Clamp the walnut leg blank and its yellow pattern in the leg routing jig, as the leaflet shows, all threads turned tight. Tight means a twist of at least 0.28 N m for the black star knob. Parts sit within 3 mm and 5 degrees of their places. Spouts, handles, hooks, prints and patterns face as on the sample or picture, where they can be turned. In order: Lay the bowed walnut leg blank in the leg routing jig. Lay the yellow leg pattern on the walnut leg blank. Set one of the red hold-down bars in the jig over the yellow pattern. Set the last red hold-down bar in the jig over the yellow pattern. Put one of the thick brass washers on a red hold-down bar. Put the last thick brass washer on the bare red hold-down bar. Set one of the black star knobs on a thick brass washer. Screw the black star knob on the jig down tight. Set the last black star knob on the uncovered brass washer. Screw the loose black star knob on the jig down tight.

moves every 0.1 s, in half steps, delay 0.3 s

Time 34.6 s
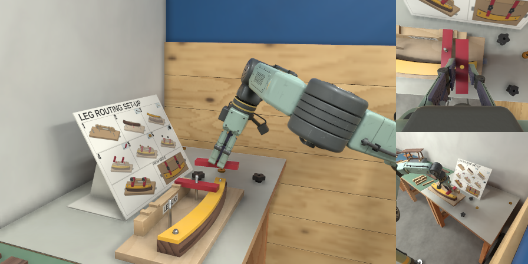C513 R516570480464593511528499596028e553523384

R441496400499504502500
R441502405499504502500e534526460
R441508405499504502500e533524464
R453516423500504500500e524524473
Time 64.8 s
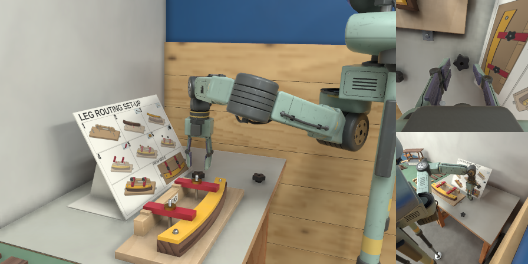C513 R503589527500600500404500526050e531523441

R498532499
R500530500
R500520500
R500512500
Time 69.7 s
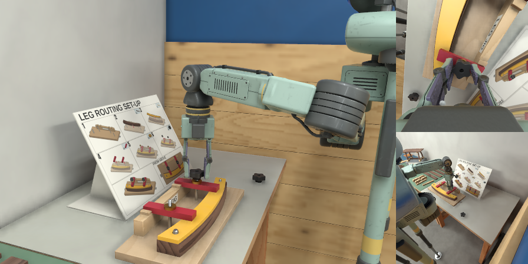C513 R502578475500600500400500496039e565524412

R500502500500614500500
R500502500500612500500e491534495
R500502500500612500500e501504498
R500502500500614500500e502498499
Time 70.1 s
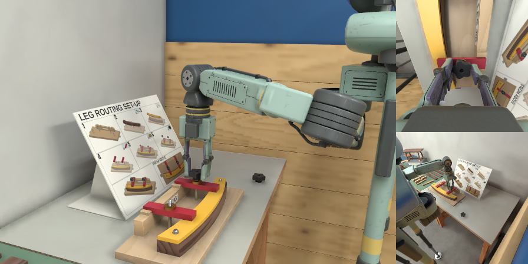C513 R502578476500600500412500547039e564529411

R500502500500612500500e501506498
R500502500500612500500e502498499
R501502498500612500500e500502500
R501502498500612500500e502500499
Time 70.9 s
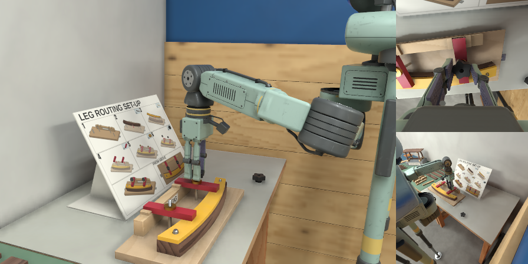C513 R502578476500600500555500584039e563532410

R498502499500614500500e496508501
R498502499500614500500e500500500
R498502499500612500500e500500500
R498502499500612500500e498506499
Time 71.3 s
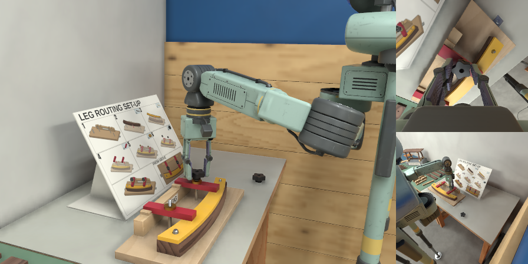C513 R502578476500600500598500518039e563532410

R498502499500610500500e502494501
R498502499500612500500e500500500
R498502499500612500500e500498500
R498502499500612500500e500498500
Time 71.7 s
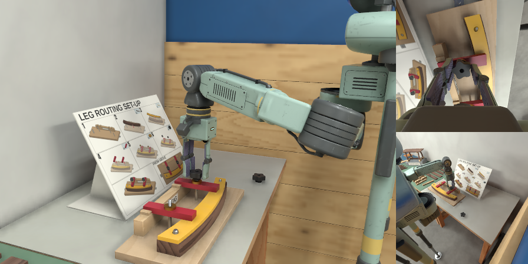C513 R502578475500600500579500439039e563533410

R498502499500614500500e496508501
R498502499500612500500
R498502499499606502500e490532499
R498502499499570502500
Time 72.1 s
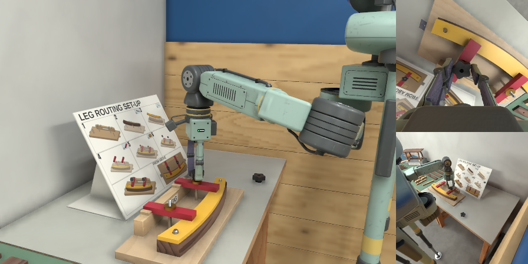C513 R502578475500600500508500400039e563532410

R498502499500530500510
R500502500500510500500
R500500500500506500500
hold
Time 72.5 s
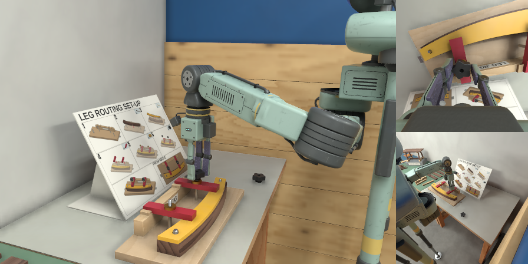C513 R502578475500600500442500418039e561537410

hold
hold
R500500500499452502500e506484500
R500500500499406502500e510470501
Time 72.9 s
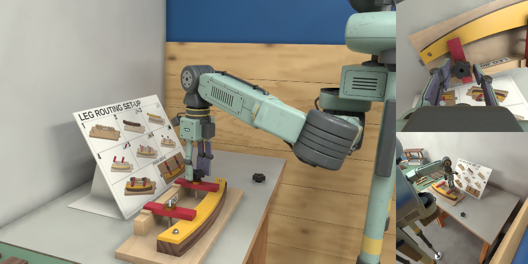C513 R502578475500600500437500422049e561538410

R500500500500388500500e513466499
R502500501500388500500e512466501
R502500501500388500500e512464503
R500500500500388500500e514464502
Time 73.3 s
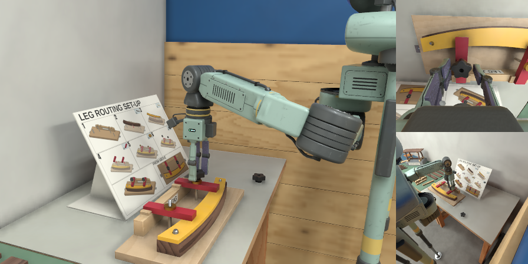C513 R502578475500600500477500403049e562535410

R500498500502386501500e513462506
R500500500502384501500
R502500501500388500500e512460508
R500500500500386500500e507474506
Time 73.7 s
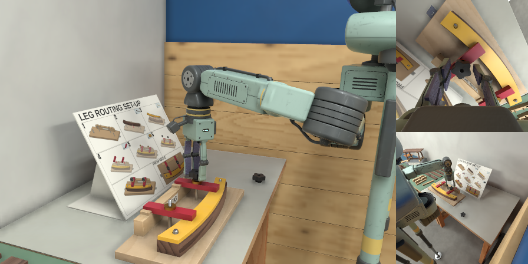C513 R502578475500600500557500418049e565527411

R500498500500384500500e503490503
R499500502502384501500e498506499
R499500502500388500500e498502499
R500500500500386500500
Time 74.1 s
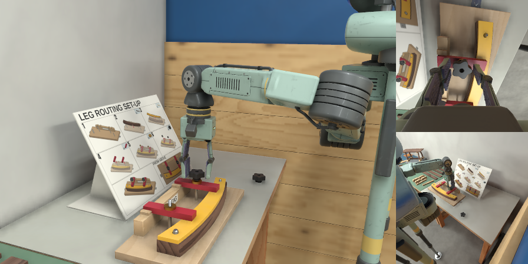C513 R502578475500600500599500487049e567520412

R500500500500386500500e500500500
R500500500500386500500e498504499
R498500499500388500500e496508499
R498500499500388500500
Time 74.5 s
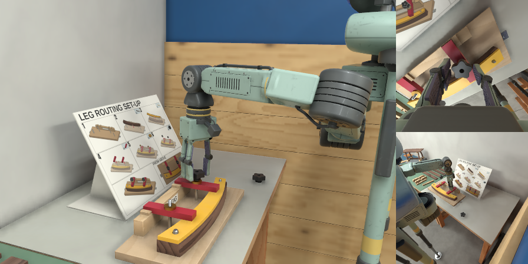C513 R502578475500600500576500565049e567519413

R499500502500386500500e498502499
R500500500500386500500
R500500500502386501500e499508498
R500498500500386500500
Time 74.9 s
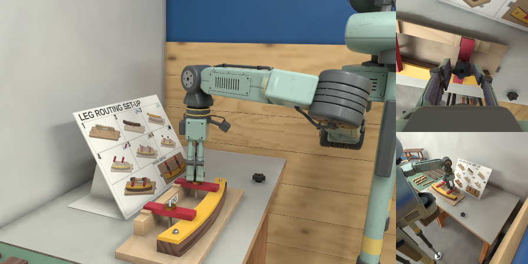C513 R502578475500600500503500600049e567519413

R500500500500386500500e500502500
R498500499500392500486e500502500
R498500499500428500500
R500500500500464500500
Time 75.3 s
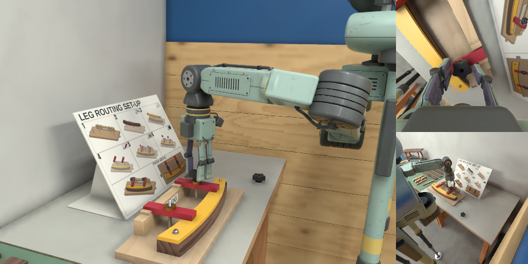C513 R502578476500600500428500569049e567519412

hold
hold
hold
R500500500500546500495
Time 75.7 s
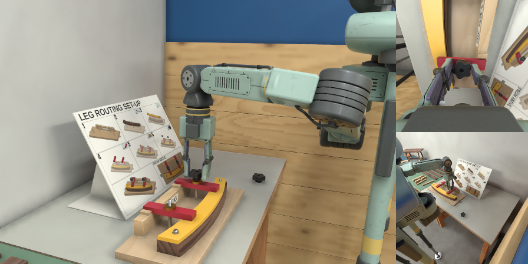C513 R502578475500600500405500530040e567519413

R499500502500592500500
R499500502500612500500e488542490
R499500502500614500500
R500500500500614500500e490538493
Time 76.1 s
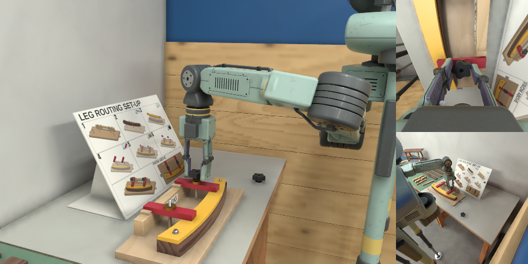C513 R502578475500600500414500550039e566520412

R500500500500614500500
R500500500500614500500e492524498
R500500500500614500500e502500499
R500500500500614500500e502500499
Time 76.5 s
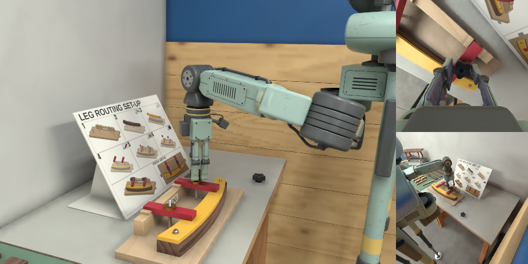C513 R502578476500600500479500598039e564529411

R501500498500614500500e498510499
R501500498500614500500e502496501
R501500498500612500500e500500500
R501500498500612500500e502500499
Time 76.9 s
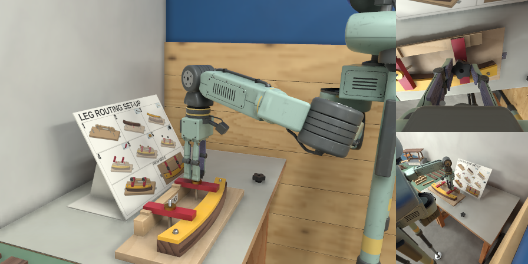C513 R502578476500600500559500581039e563532411

R501500498500612500500e502496501
R499500498500614500500e498508499
R499500498500612500500e502494501
R499500498500610500500e502494501
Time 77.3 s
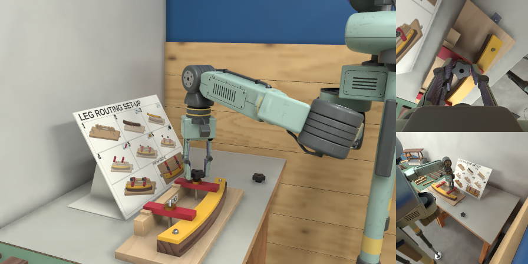C513 R502578476500600500599500511039e563533410

R499500498500614500500e498502501
R499500498500614500500e499496502
R498500499500612500500e498500501
R498500499499612502500e499496502
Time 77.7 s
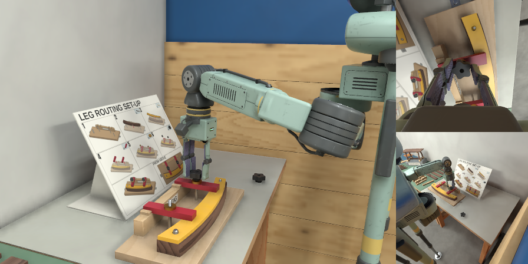C513 R502578475500600500575500433039e563532410

R498500499499614502500e502496501
R498500499500612500500e496508501
R498500499500608500500
R498500499499570502500e494516500
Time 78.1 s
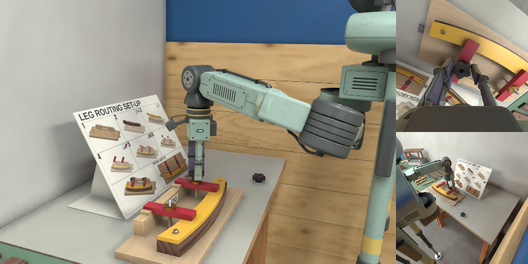C513 R502578475500600500502500400039e563532410

R498500499499532502510
R498500499500510500500
R498500499500506500500
hold
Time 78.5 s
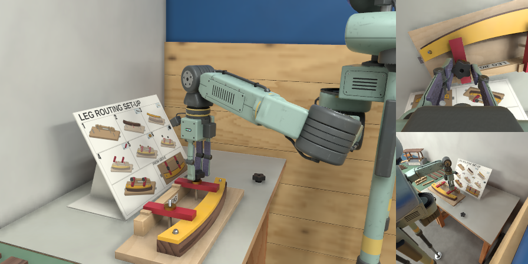C513 R502578475500600500442500418039e562535410

hold
hold
R500500500500452500500
R500500500500406500500e511474499
R502500501500388500500
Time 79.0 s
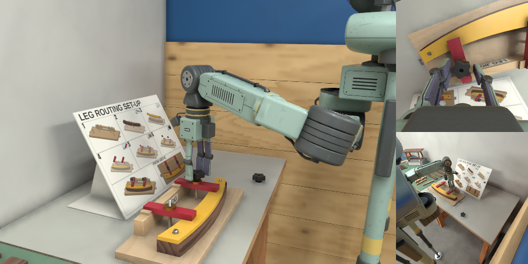C513 R502578475500600500439500420049e562536410

R502500501500386500500e513460504
R500502500500386500500
R500500500500386500500e513460506
R500500500500386500500
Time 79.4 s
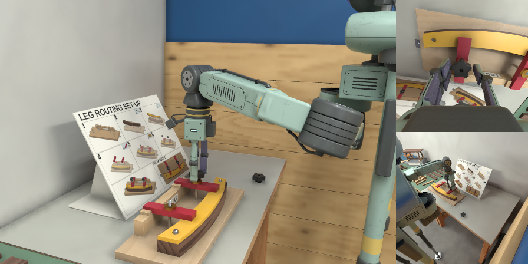C513 R502578475500600500488500401049e563532410

R502498501500386500500e514456508
R502500501500384500500e509476505
R500500500500386500500e504492501
R499500502500384500500e499506498
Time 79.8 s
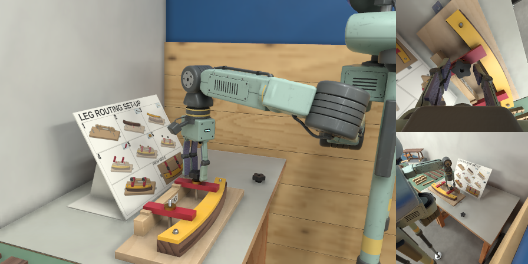C513 R502578475500600500566500425049e566523412

R499500502500388500500e498502499
R499500502500388500500
R500500500500386500500e500500500
R500500500500384500500e501504498
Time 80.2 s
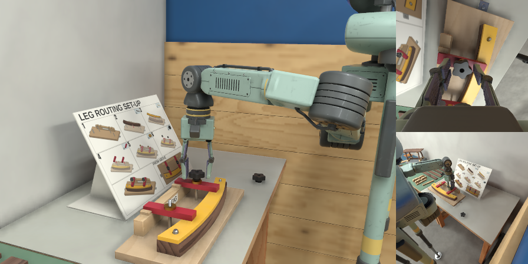C513 R502578475500600500600500500049e567520412

R500500500500384500500e497510497
R498500499500386500500
R498500499500386500500e498502499
R500500500500386500500
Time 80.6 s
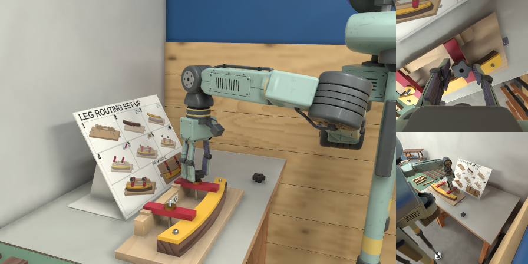C513 R502578476500600500567500574049e567520412

R500500500500386500500e499508498
R500500500500386500500
R498500499500386500500e500502500
R498500499500386500500e500500500
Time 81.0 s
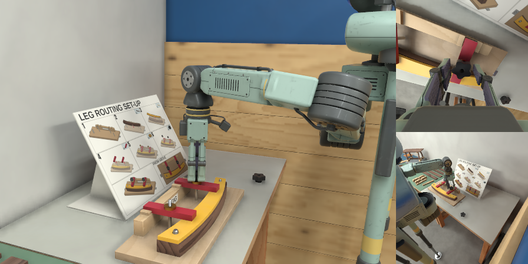C513 R502578476500600500491500600049e567520412

R500500500500392500485
R500500500500428500500e504490501
R500500500500464500500e501504498
R500500500
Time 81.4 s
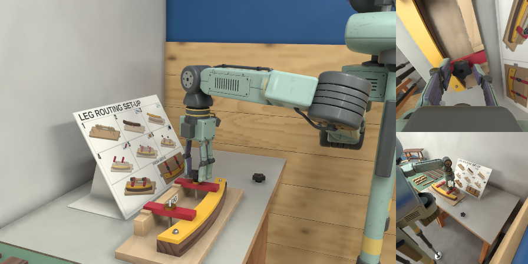C513 R502578475500600500419500559049e566520412

hold
hold
R500500500500546500500
R500500500500592500500
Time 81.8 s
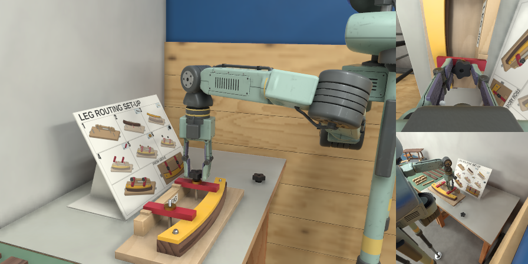C513 R502578475500600500404500528040e567520413

R500500500500612500500e488540492
R500500500500616500500
R500500500500614500500e489536495
R500500500500614500500
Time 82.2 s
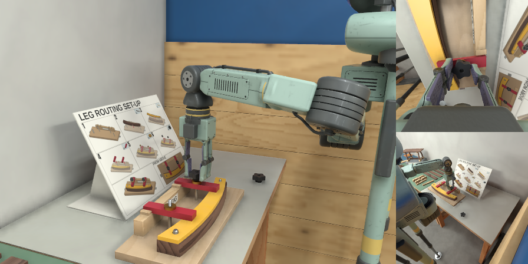C513 R502578476500600500418500557039e565524412

R500500500500614500500e492524498
R500500500500614500500e502498499
R500500500500614500500e502498499
R500500500500614500500e502498499
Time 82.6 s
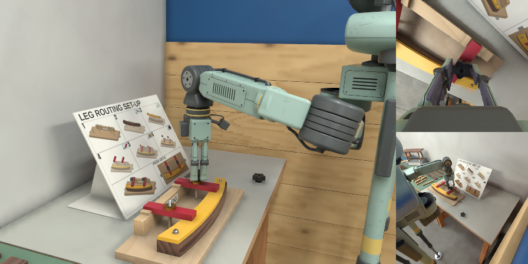C513 R502578476500600500488500599039e563532411

R501500498500614500500e505498497
R501500498500614500500e501508498
R501500498500616500500e502496501
R501500498500614500500e502496501
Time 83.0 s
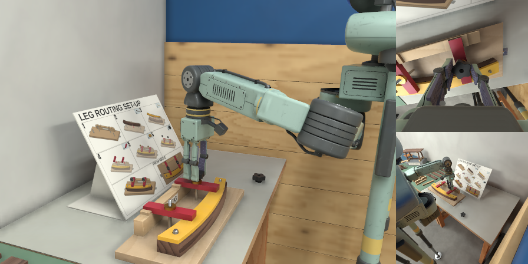C513 R502578476500600500566500575039e563532410

R499500498500614500500e501506498
R499500498500612500500e502496501
R499500498500614500500e500500500
R499500498500612500500e500500500
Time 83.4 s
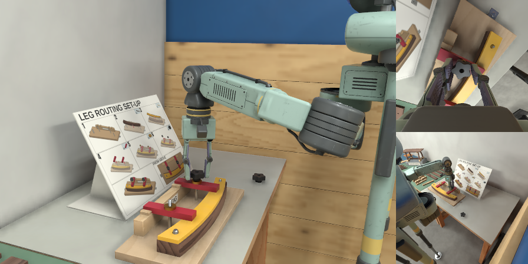C513 R502578476500600500600500501039e563532410

R498500499500614500500e499494502
R498500499500616500500e496506501
R498500499500614500500e498502501
R498500499500616500500e499496502
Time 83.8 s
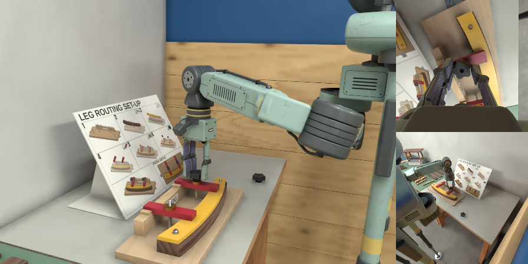C513 R502578475500600500569500427039e563533410

R498500499500614500500e496508501
R498500499500606500500
R498500499500570500500
R498500499500530500510e498506499
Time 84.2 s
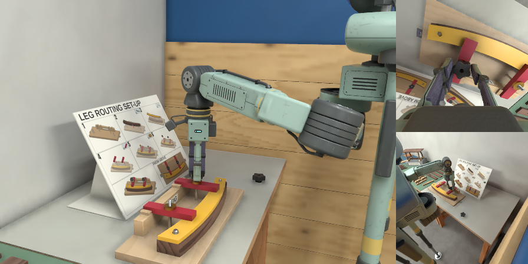C513 R502578475500600500491500400039e563533410

R498500499499510502500
R500500500500506500500
hold
hold
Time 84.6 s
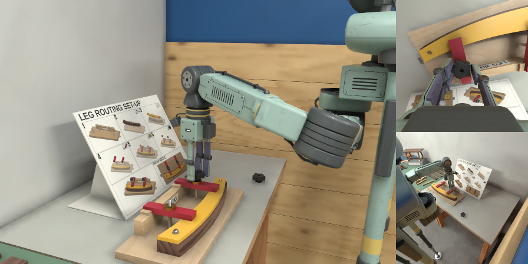C513 R502578475500600500442500419041e562536410

hold
R500500500500452500500e506484500
R500500500500406500500
R502500501500386500500e512466501
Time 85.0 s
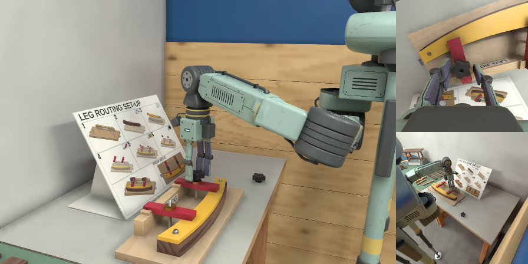C513 R502578475500600500439500420049e562536410

R502500501500386500500
R501500498500386500500e513460504
R500500500500386500500
R500500500500386500500e512458508
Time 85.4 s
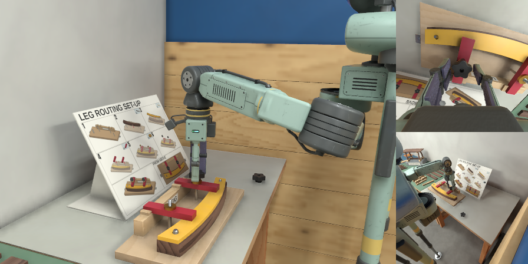C513 R502578475500600500499500400049e563532410

R502500501500386500500
R502498501500386500500
R499498502500388500500e501490502
R499500502500384500500
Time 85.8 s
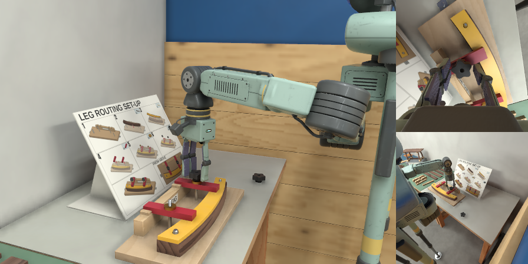C513 R502578475500600500574500433049e566524411

R500500500500386500500e499506498
R500500500500386500500
R500500500500384500500e498506499
R500500500500386500500
